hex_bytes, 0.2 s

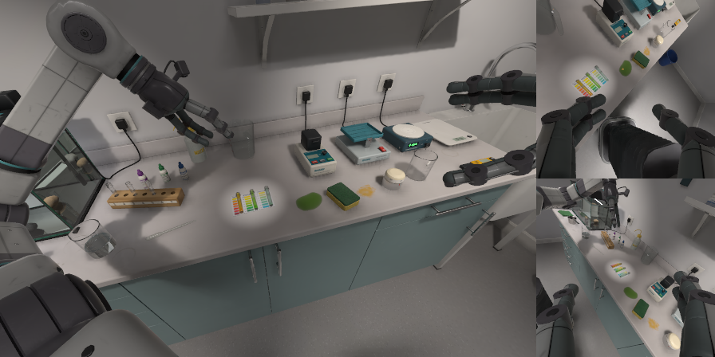R 244 146 251, -72 45 53, 40 -36 84, 126, tips 0 -75 146, 12 74 147, -12 74 147. L -131 216 407, 55 81 18, 75 -39 -54, 64, tips 0 46 146, 12 -35 147, -12 -35 147. Camera 1443, -4 65 76, 100 6 0

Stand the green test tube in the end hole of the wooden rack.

8008008008008008000008008008008008008008008008008187469B98CE7406A7A2E8007BC800800856801800856801
